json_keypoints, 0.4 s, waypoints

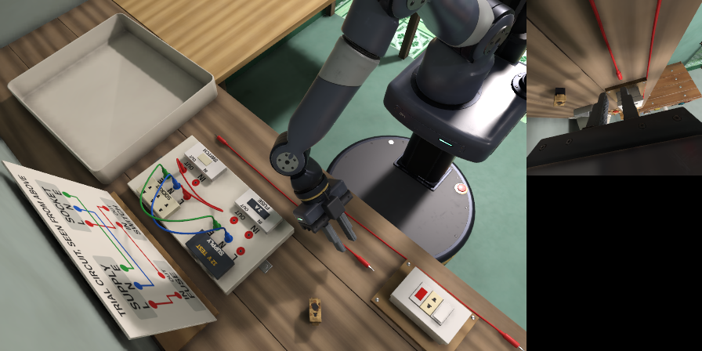R 525 71 69, 2 71 -71, -100 3 0, 23. Camera 827 196 853, -33 -39 -86, -70 71 -6
{"arm": {"points": [521.7, -14.2, 153.6, 546.3, 69.9, 68.7, 503.0, 71.4, 68.7]}}

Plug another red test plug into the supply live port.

{"arm": {"points": [509.2, 29.0, 104.9, 533.0, 113.3, 20.1, 489.6, 114.3, 20.1]}}
